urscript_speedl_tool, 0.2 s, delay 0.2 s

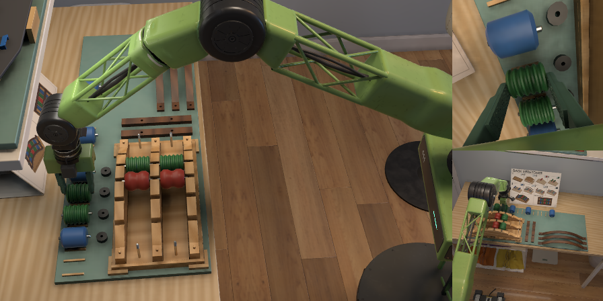R -356 1169 956, 0 100 0, 100 0 8, 57. Base. Camera 2001, 1 73 68, 100 -1 0

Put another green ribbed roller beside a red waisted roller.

speedl(in_tool([0.000, 0.000, -0.029, 0.00, 0.00, 0.00]), a=5)
rq_move(140)
set_base([0.000, 0.000, 0.00])
